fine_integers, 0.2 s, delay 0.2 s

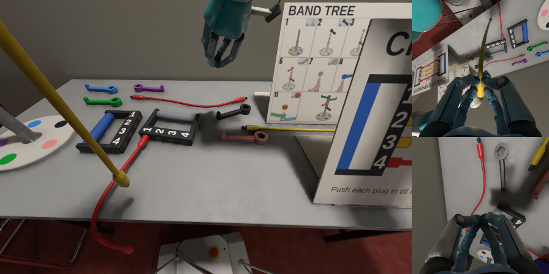R 508 -84 170, 35 15 -93, -73 67 -17, 1, tips 0 -7 122, 8 0 122, 0 7 122, -8 0 122. L 289 42 451, 21 -20 -96, -10 97 -23, 14, tips 0 11 123, 10 0 123, 0 -16 123, -17 0 123. Base. Head -8 48. Camera 154 -11 295, 66 -9 -74, -14 -99 0
50754,-8419,17042,-11472,25032,-173,59,0,-745,12184,812,0,12213,0,654,12154,-807,0,12218,28913,4245,45122,-1867,29170,-3227,1359,0,1065,12298,1015,0,12273,0,-1634,12281,-1731,0,12334,0,0,0,-1405,8382

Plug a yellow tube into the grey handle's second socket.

50788,-8238,16995,-11471,25044,-179,0,0,-550,12087,269,0,11926,0,455,12077,-279,0,11930,28930,4389,45083,-1867,29179,-3233,0,0,-729,11099,-1687,0,10373,0,967,10581,969,0,10535,188,-911,1979,-1383,8375
